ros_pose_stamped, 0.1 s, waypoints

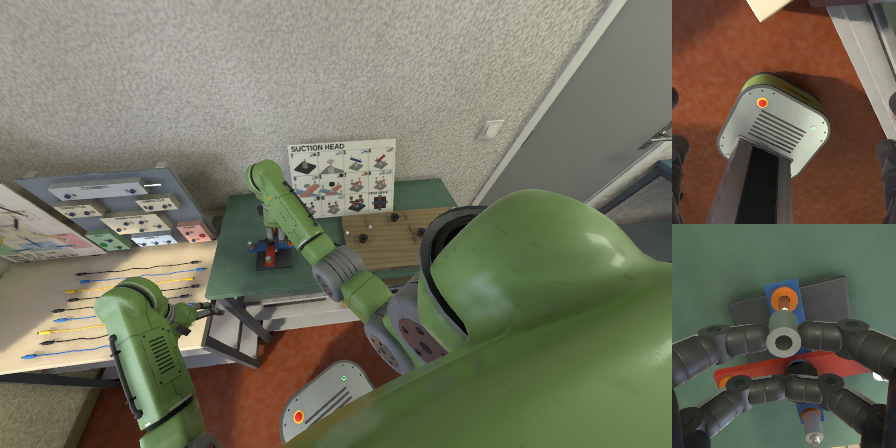R 568 -153 114, 0 0 -100, -77 64 0, 12, tips 18 -14 130, 18 14 130, -18 6 130, -18 -6 130. L 435 190 70, 0 0 -100, 48 -88 0, 126, tips 18 74 147, 18 -74 147, -18 -74 147, -18 74 147. Base. Head -35 52. Camera 95 -43 744, 51 -36 -79, -57 -82 0
right_pose: {position: {x: 0.5683, y: -0.1533, z: 0.1145}, orientation: {x: -0.425, y: 0.905, z: 0.000, w: 0.001}}
right_gripper: {position: 0.0118}
right_thumb: {thumb_x: 0.0179, thumb_y: -0.0136, thumb_z: 0.1301}
right_index: {index_x: 0.0184, index_y: 0.0141, index_z: 0.1305}
right_middle: {middle_x: -0.0184, middle_y: 0.0059, middle_z: 0.1301}
right_ring: {ring_x: -0.0184, ring_y: -0.0056, ring_z: 0.1304}
left_pose: {position: {x: 0.4352, y: 0.1904, z: 0.0698}, orientation: {x: -0.969, y: -0.247, z: 0.001, w: 0.000}}
left_gripper: {position: 0.1261}
left_thumb: {thumb_x: 0.0184, thumb_y: 0.0740, thumb_z: 0.1466}
left_index: {index_x: 0.0184, index_y: -0.0741, index_z: 0.1465}
left_middle: {middle_x: -0.0184, middle_y: -0.0741, middle_z: 0.1465}
left_ring: {ring_x: -0.0184, ring_y: 0.0741, ring_z: 0.1465}
base: {forward: 0.0000, left: 0.0000, turn_left: 0.000}
head: {pan: -0.610, tilt: 0.901}

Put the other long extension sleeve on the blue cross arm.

right_pose: {position: {x: 0.5668, y: -0.1509, z: 0.1084}, orientation: {x: -0.425, y: 0.905, z: 0.000, w: 0.001}}
right_gripper: {position: 0.0000}
right_thumb: {thumb_x: 0.0181, thumb_y: -0.0076, thumb_z: 0.1274}
right_index: {index_x: 0.0184, index_y: 0.0051, index_z: 0.1263}
right_middle: {middle_x: -0.0184, middle_y: -0.0021, middle_z: 0.1256}
right_ring: {ring_x: -0.0184, ring_y: 0.0024, ring_z: 0.1258}
left_pose: {position: {x: 0.4348, y: 0.1902, z: 0.0704}, orientation: {x: -0.969, y: -0.247, z: 0.001, w: 0.002}}
base: {forward: -0.0001, left: -0.0001, turn_left: 0.000}
head: {pan: -0.602, tilt: 0.902}
